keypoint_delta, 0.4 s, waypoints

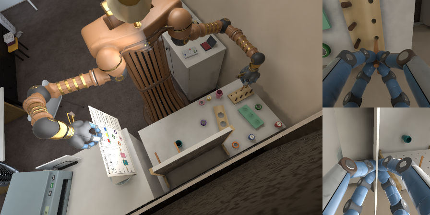R -472 790 210, 19 98 10, 93 -15 -33, 3, tips 0 -11 178, 12 0 178, 0 12 179, -11 0 178. L 488 1228 733, 1 100 0, -89 1 45, 7, tips 0 13 179, 13 0 179, 0 -14 179, -14 0 179. Base. Camera 2141, -15 90 41, 99 17 0

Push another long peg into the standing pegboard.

R500500500504498499495500502t501518489i481489488m490484490r520506487 L480442451548500476532492480t500496498i492500496m500507496r507500496 B500500500
